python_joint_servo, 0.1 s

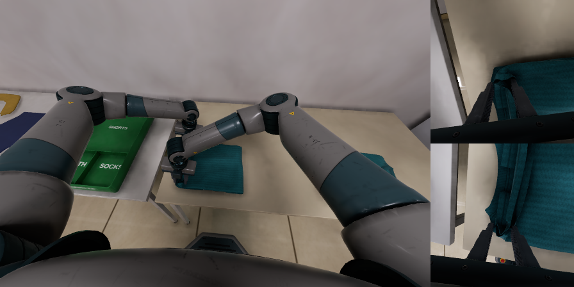R joints 79 -8 -113 97 -107 63 -69, 411 198 42, 0 15 -99, 0 -99 -15, 39. L joints 80 30 -107 92 76 -76 67, 612 197 42, 0 15 -99, 0 -99 -15, 38. Torso joints 753. Base. Head 5 52. Camera 131 9 711, 61 5 -79, 9 -100 0
right.servo_j([1.384, -0.140, -1.966, 1.688, -1.869, 1.093, -1.212])
right.gripper.move(0.039)
left.servo_j([1.391, 0.525, -1.868, 1.606, 1.323, -1.329, 1.162])
left.gripper.move(0.038)
torso.move(0.753)
base.move(0.000, 0.000, 0.000)
head.move(0.088, 0.908)

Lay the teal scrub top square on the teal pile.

right.servo_j([1.369, -0.148, -1.953, 1.672, -1.899, 1.060, -1.209])
left.servo_j([1.404, 0.531, -1.892, 1.610, 1.308, -1.357, 1.167])
